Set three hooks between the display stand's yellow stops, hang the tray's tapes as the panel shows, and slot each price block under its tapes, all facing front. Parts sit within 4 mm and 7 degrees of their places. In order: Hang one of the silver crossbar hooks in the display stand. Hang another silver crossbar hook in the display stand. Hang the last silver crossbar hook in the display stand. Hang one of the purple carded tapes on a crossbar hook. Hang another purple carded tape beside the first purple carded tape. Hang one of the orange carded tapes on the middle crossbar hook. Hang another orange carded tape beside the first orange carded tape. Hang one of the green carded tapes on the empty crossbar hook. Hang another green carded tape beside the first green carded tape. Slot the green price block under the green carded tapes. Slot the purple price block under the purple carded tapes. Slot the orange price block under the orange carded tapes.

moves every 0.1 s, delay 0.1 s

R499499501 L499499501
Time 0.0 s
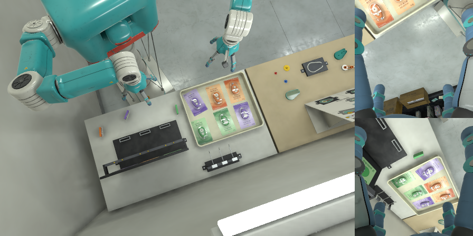C581 R456691308500600500584500555126t500427623i572500623m500572623r428500623e386644292 L540692344499600500417500445126t500573623i573500623m500427623r427500623e546649416

Li502500499r498500499
Li508500496r492500496
Li514500492r486500492
Li519500488r481500488
L500498501i515500491r485500491
Li511500492r489500492
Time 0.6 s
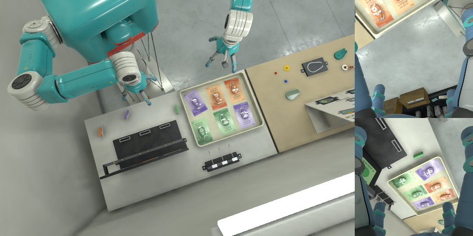C581 R456691308500600500584500555126t500427623i572500623m500572623r428500623e386644292 L540692344499600500417500445126t500573623i585500617m500427623r415500617e546649416

hold
Li503500497r497500497
R500498501 Lt500499500m500501500
R499493502 L496499497498499502500t500491500m500509500
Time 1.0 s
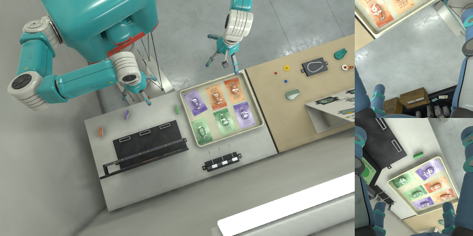C581 R456691308500600500584500555126t500427623i572500623m500572623r428500623e386644292 L540692344499600500417500445126t500573623i595500609m500427623r405500609e546649416

R497485505 L490499492495497505500t500488500m500512500
R495475508 L485498487492495508500t500489500m500511500
R494466510 L481497482490494511500t500492500m500511500
R492458512 L477494476487490516500t500494500m500511500
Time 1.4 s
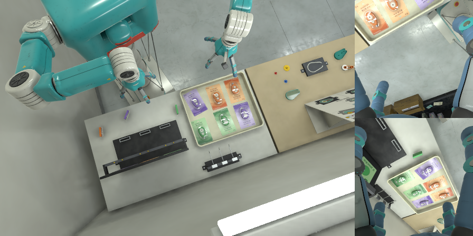C581 R456685310500600500584500555126t500427623i572500623m500572623r428500623e386641294 L536692340492599493419490442109t500561623i596500608m500439623r404500608e547650415

R490452513e496477514 L472490470484486521500t500495500m500511500
R490448515e497475517 L470483466483484524500t500495500m500511500
R490446516e499476518 L471476466483482526500t500494500m500511500
R490446516e498473523 L476471466484480528500t500493500m500511500
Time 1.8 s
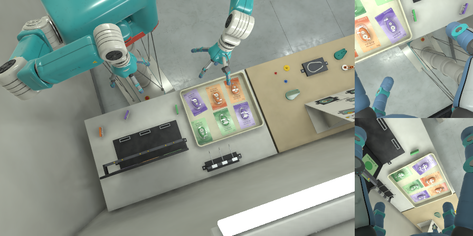C581 R452665315500600500584500555126t500427623i572500623m500572623r428500623e384632299 L524688326468589468440455434090t500554624i596500608m500451623r404500608e548654414

R490447515e498472527 L482468467486480529500t500492500m500512500
R490451515e500477525 L489466470488479529500t500492500m500512500
R491458513e501480524 L495464472489479529500t500492500m500512500
R494467510e499481523 L501463474490479530500t500491500m500513500
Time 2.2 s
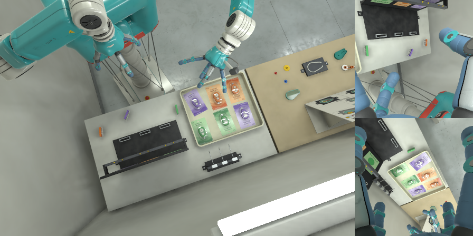C581 R448642322500600500584500555126t500427623i572500623m500572623r428500623e384620310 L516674311450561438489425435068t500545624i596500608m500464624r404500608e549658414

R496474507e497482524 L507463477491478530500t500488500m500512500
R497483505e497487518 L514464480492478530500t500487499m500506499
L519465482492478530500t500487499m500505499
L525468484493478531500t500496499m500504499
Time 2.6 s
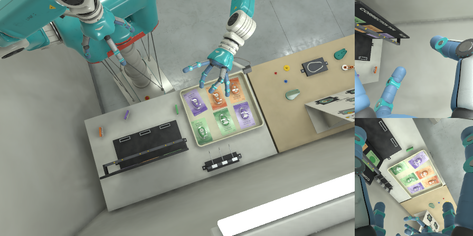C581 R446630325500600500584500555126t500427623i572500623m500572623r428500623e383613320 L519657299454528416544425451042t500532624i596500608m500477624r404500608e550659415

L529472486494479531500t500492497i499500501m500516494r501500501
L533475490495479531500t500497500i500500501m500501500r500500501
L535478494495479530500m500497501
L537483498495479530500t500499502
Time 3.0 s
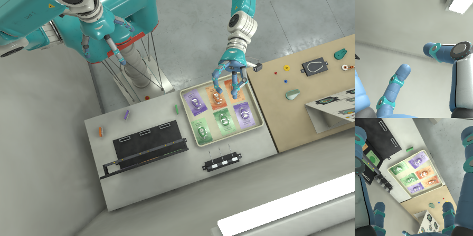C581 R446630325500600500584500555126t500427623i572500623m500572623r428500623e383613320 L533645292477504403586453478024t500523621i596500608m500486620r404500608e548653416

L540487501496478530500t500497499m500504498
L542492504496478530500t500487494i496500503m500520490r504500503e482468501
L543497507496478529500t500499500i500500499m500498501r500500499e485476499
L542504510497478529500i501500499r499500499
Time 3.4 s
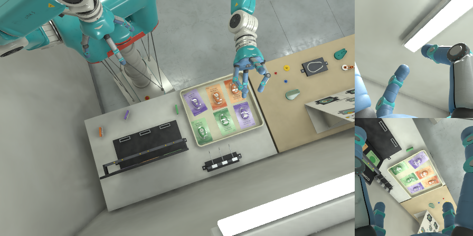C581 R445630325500600500584500555126t500427623i572500623m500572623r428500623e383613320 L551639292511494401599496511019t500519621i595500609m500486620r405500609e541637418

L539506513497479528500
L536509517497479527500
L534511519497479526500e495495500
L530514521498479525500e503504503
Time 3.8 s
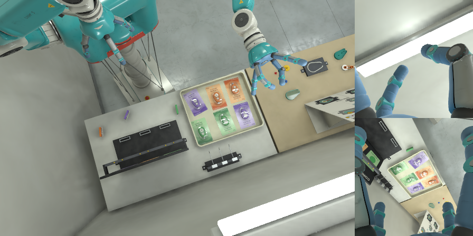C581 R446630325500600500584500555126t500427623i572500623m500572623r428500623e383613320 L570642298544501410583537541028t500521623i596500608m500480623r404500608e535629417

L528517523498480525500e505505503
L524519526498479525500e505505504
L521521529498478525500e504504503
L517523532499477525500
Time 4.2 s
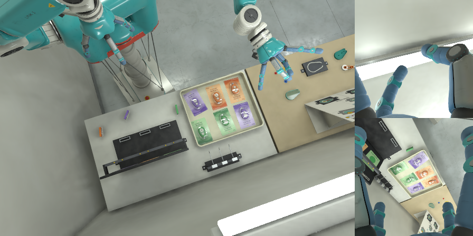C581 R446630325500600500584500555126t500427623i572500623m500572623r428500623e383613320 L583650309567519428547564561029t500521623i596500608m500479623r404500608e537631419

L514525536499475526500
L508525539499473527500
L502524541500473527500
L495521542500473527500
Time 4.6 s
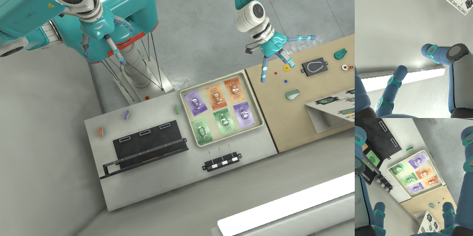C581 R446630325500600500584500555126t500427623i572500623m500572623r428500623e383613320 L590662325577547456494574567029t500521623i596500608m500479623r404500608e537632421

L490519543501472526500e498496505
L483514543501472526500e497495506
L476509542501473527500e499497508
L474501538500475526500e500498509
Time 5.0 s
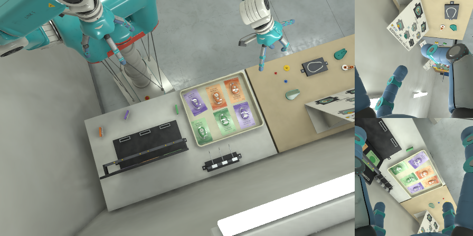C581 R446630325500600500584500555126t500427623i572500623m500572623r428500623e383613320 L585672345564576487440560553029t500521623i596500608m500479623r404500608e537630424

L474493533499477523500e499497509
L478487525498482519500e499497510
L486482517496487513500e499497510
L493485511496492507500
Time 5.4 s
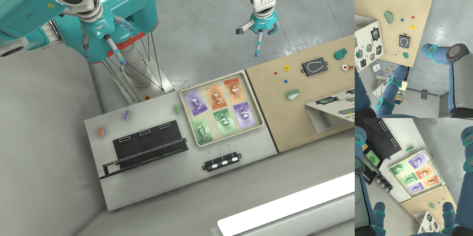C581 R446630325500600500584500555126t500427623i572500623m500572623r428500623e383613320 L573670359536593503410534526029t500521623i596500608m500479623r404500608e537629428

L497492505
hold
hold
hold
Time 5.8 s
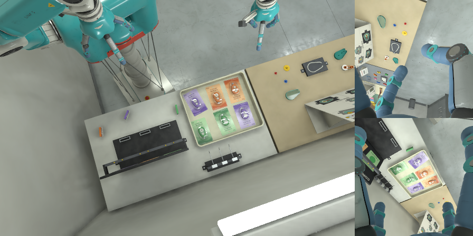C581 R446630325500600500584500555126t500427623i572500623m500572623r428500623e383613320 L571667362530595502406529518029t500521623i596500608m500479623r404500608e537628430

hold
R499498502
R498497502 L500498501
hold
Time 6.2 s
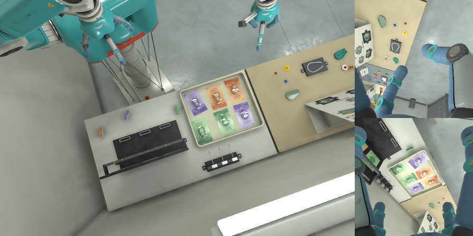C581 R445630325500600500584500555126t500427623i572500623m500572623r428500623e383613320 L572667362530595502406529518029t500521623i596500608m500479623r404500608e536628430

hold
hold
B500500498
B500500493
B500500484
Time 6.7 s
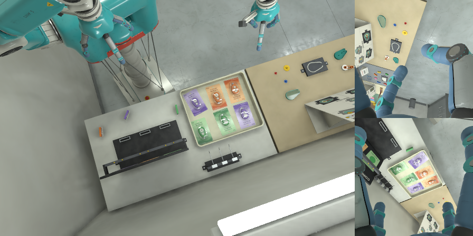C581 R445630325500600500584500555126t500427623i572500623m500572623r428500623e383612320 L572666362530595502406529519029t500521623i596500608m500479623r404500608e537628430

B500500475
L498498501 B499499468
B499498462
B500497456
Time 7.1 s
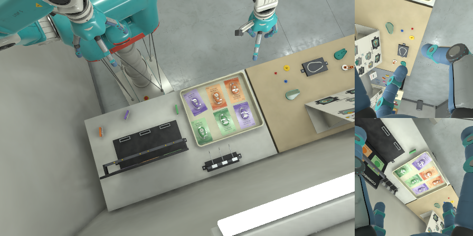C581 R440630324500600500588500548126t500427623i572500623m500572623r428500623e378612323 L568666351530595499408529526029t500521623i596500608m500479623r404500608e539628423

L500499499 B500496450
B500495444
R499499500 L499499500 B499493439
B499491435
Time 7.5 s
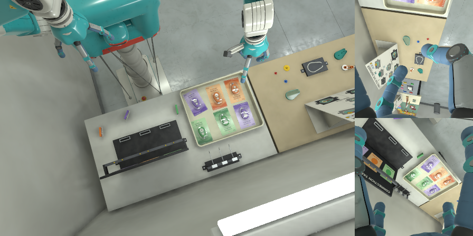C581 R428630321500600500594500534126t500427623i572500623m500572623r428500623e368612329 L559666327530595495413529540029t500521623i596500608m500479623r404500608e541628404

L500499500 B499489430
B499487426
L499499499 B499485424
B499483421
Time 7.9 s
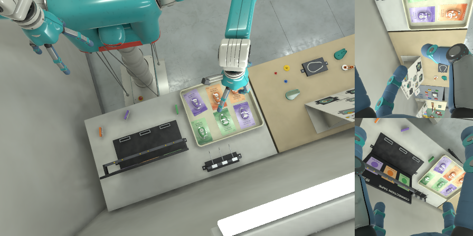C581 R412630320500600500599500513126t500427623i572500623m500572623r428500623e355612341 L541666299528595489424529557029t500521623i596500608m500479623r404500608e540628379

B500480421
R499499501 B501478419
L499499499 B501475419
B502473420
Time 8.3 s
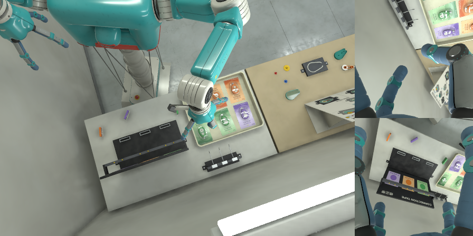C581 R394630324500600500599500489126t500427623i572500623m500572623r428500623e344612358 L514666272524595482440529574029t500521623i596500608m500479623r404500608e533628350

B504471420
R499499499 B505468428
B504467437
B503464445
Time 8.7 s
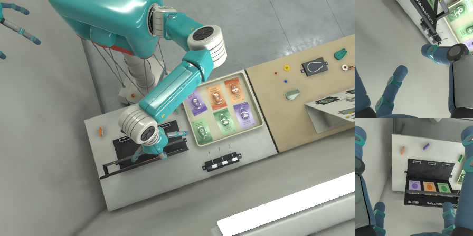C581 R375630332500600500593500463126t500427623i572500623m500572623r428500623e336612378 L477666249519595477462529588029t500521623i596500608m500479623r404500608e516628320

L504498502 B503462444
B503460446
B502458454
B501457459
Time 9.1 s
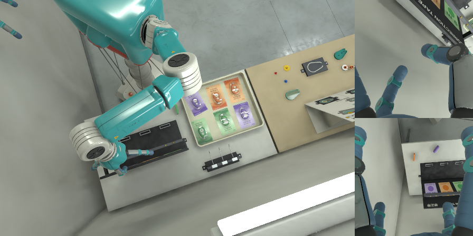C581 R363630340500600500584500446126t500427623i572500623m500572623r428500623e333612393 L447666239514595473479529593029t500521623i596500608m500479623r404500608e498628300

R504498501500500501500 B501455463
B501453471
B501452479
R499499499 L500499500 B500451484
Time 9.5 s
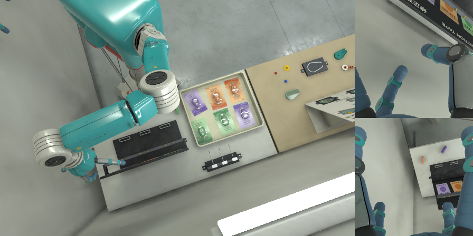C581 R355630346500600500576500435126t500427623i572500623m500572623r428500623e333612403 L425666235510595472492529595029t500521623i596500608m500479623r404500608e483628288

B500450492
R504498501 B499449494
hold
L502499502
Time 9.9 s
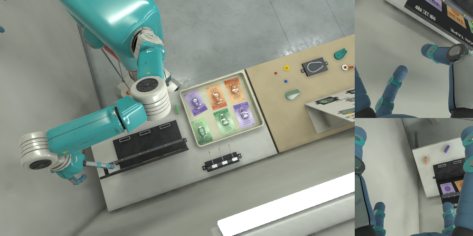C581 R353630347500600500573500432126t500427623i572500623m500572623r428500623e334612406 L419666233509595471495529596029t500521623i596500608m500479623r404500608e477628284

L502499501
hold
hold
hold
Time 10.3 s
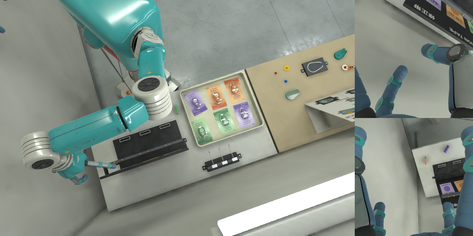C581 R354630347500600500574500432126t500427623i572500623m500572623r428500623e333612406 L420666233509595471495529596029t500521623i596500608m500479623r404500608e478628284

hold
hold
B500500500
R501502501e501502501 L501502501e501508496
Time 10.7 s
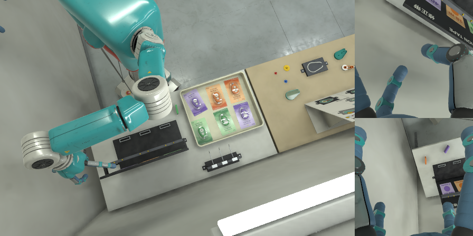C581 R354630347499600500574500432126t500427623i572500623m500572623r428500623e333612406 L421666233509595471495529596029t500521623i596500608m500479623r404500608e478628284

R500507501e500507501 L501507501e502519492
R499513501500500500500e500514502 L497514499e499527490
R500517503e498519501 L498517502e498531490
R502522503e497521501 L501521502e501534490
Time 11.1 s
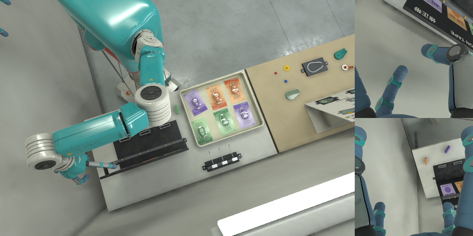C581 R353635346500600500573500432126t500427623i572500623m500572623r428500623e333615406 L419672233509595472495529596029t500521623i596500608m500479623r404500608e478636281

R502525501e496522500 L503524501e503535491
R500522499e498522499 L502523500e502532493
R499521499e498522499 L501521500e501530494
R501520500e498521498 L502519501e501528495
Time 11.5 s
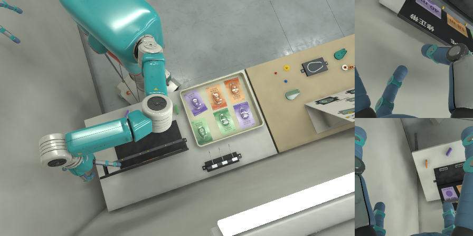C581 R353646346500600500573500432126t500427623i572500623m500572623r428500623e332625406 L420682233509595471495529596029t500521623i596500608m500479623r404500608e479650277

R502518501e499520498 L503518501e500526496
R502518501e499520499 L502518501e499526496
R500519501e499520499 L500519500e499527495
R500519501e498521499 L500520500e498528495
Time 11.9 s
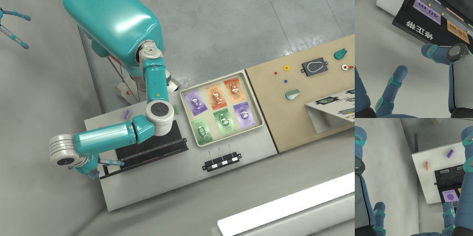C581 R354655347500600500573500432126t500427623i572500623m500572623r428500623e332634406 L420691233509595471495529596029t500521623i596500608m500479623r404500608e479662275

R501519501e499521499 L500519501e498527495
R501520501e499521499 L501520501e498528495
R500520501e498521499 L501520501e498529495
R500519500e498521499 L501520501e498529494
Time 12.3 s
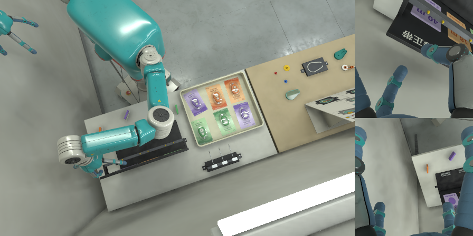C581 R353664347500600500573500432126t500427623i572500623m500572623r428500623e331644406 L420701233509595471495529596029t500521623i596500608m500479623r404500608e479675273

R501518500e498520499 L501518501e498528494
R501517501e499519499 L501517501e497527495
R501515502e500519499 L501515501e496526495
R501511502e502517498 L501510501e496520497
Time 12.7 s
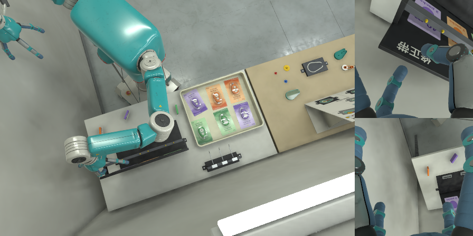C581 R353673346500600500573500432126t500427623i572500623m500572623r428500623e330653405 L420709233509595471495529596029t500521623i596500608m500479623r404500608e478688271

Re501510499 L500504501e498510499
R502500501
hold
hold
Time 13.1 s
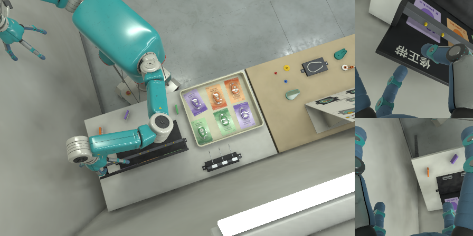C581 R354675347500600500573500432126t500427623i572500623m500572623r428500623e331657405 L420711234509595471495529595029t500521623i596500608m500479623r404500608e477693270

L501500500
hold
L505497499
L512495495e509495504
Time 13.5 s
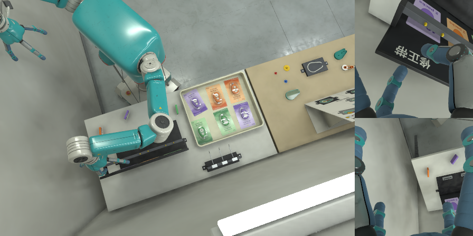C581 R354675347500600500573500432126t500427623i572500623m500572623r428500623e331657405 L421711233509595471495529596029t500521623i596500608m500479623r404500608e477693270

R500499501 L521492491501499501500e515492507
L529489488502499503500e520493509
R501499501 L538489484503500504500e524498508
L547492480504500505500
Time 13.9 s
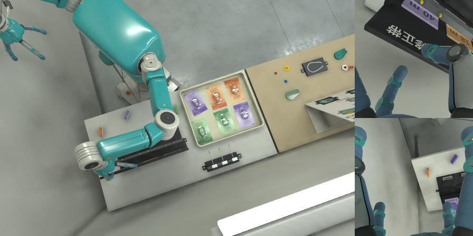C581 R353675347500600500573500432126t500427623i572500623m500572623r428500623e331658405 L431708229507596474494527596029t500521623i596500608m500479623r404500608e483690272

L553497479504499506500
L556502480505499507500
L557507482506499507500
L556512484505499507500
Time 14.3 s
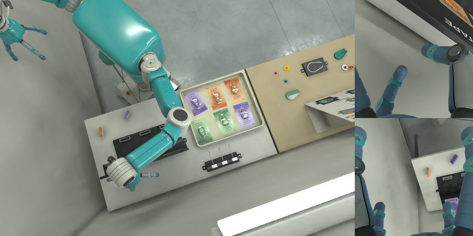C581 R354675347500600500573500432126t500427623i572500623m500572623r428500623e331657405 L454708220497598481490518598029t500521623i596500608m500479623r404500608e495693275

L555517487504499506500
L555521490504499505500
L554524493503500503500
L553526496501500502500
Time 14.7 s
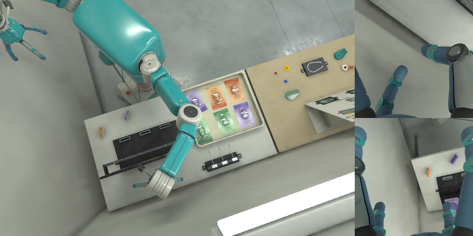C581 R354675347500600500573500432126t500427623i572500623m500572623r428500623e331657405 L478717215488599488488510599029t500521623i596500608m500479623r404500608e506698280

L551528498
L551530500499500499500
L550531502499500497500
L548531504498500496500
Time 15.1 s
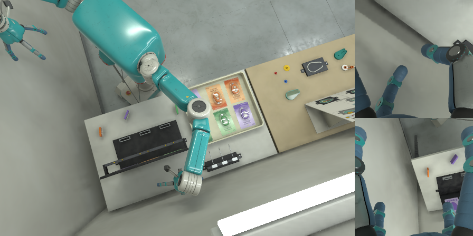C581 R354675347500600500573500432126t500427623i572500623m500572623r428500623e331657405 L501730214488599488488510599029t500521623i596500608m500479623r404500608e517701287

L547532506496500495500
L547533508495500494500e520504522
L546535509495501494500e518505523
L544536510495501493500e516504523
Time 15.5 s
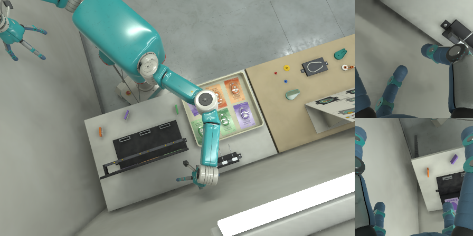C581 R354675347500600500573500432126t500427623i572500623m500572623r428500623e331657405 L522745217495598483489517598029t500521623i596500608m500479623r404500608e525703296

L543537511495500493500e514503522
L540538512495500493500e512503520
L536537512495501494500
L530533511496501495500
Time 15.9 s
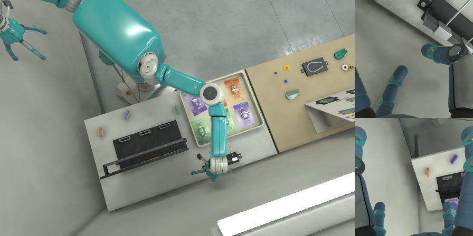C581 R354675347500600500573500432126t500427623i572500623m500572623r428500623e331657405 L540762221505597475493525597029t500521623i596500608m500479623r404500608e532704306

L523527509498500496500
L516520506499500498500
L510513504499500499500
hold
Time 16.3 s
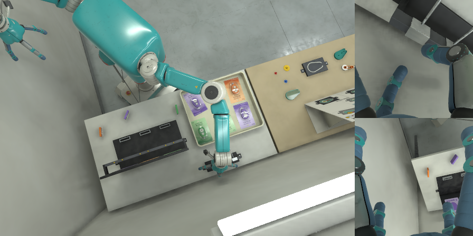C581 R354675347500600500573500432126t500427623i572500623m500572623r428500623e331657405 L549774225509596472494528596029t500521623i596500608m500479623r404500608e534706309

hold
hold
hold
hold
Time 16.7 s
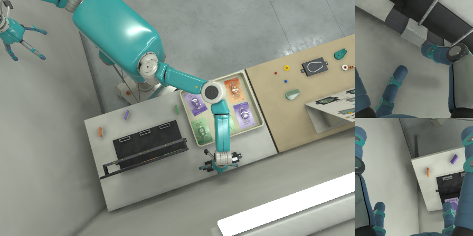C581 R354675347500600500573500432126t500427623i572500623m500572623r428500623e331657405 L550775225509595472494529596029t500521623i596500608m500479623r404500608e534706310

hold
L499499501
hold
hold
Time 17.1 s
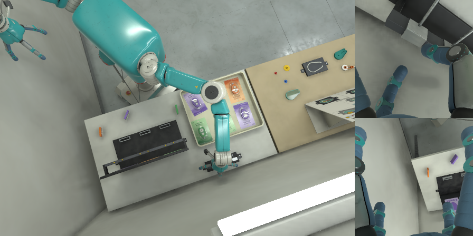C581 R354675347500600500573500432126t500427623i572500623m500572623r428500623e331657405 L549775225509596472494529596029t500521623i596500608m500479623r404500608e534706310

hold
L497505502
L494512504
L495515503
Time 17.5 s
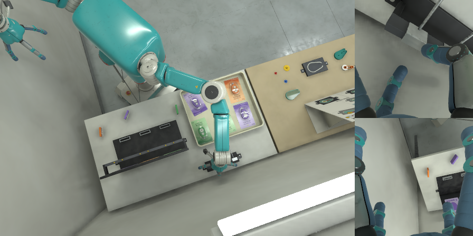C581 R354675347500600500573500432126t500427623i572500623m500572623r428500623e331657405 L549776226509596472494529596029t500521623i596500608m500479623r404500608e534706310

L498516501
L499513500
L500509500
hold
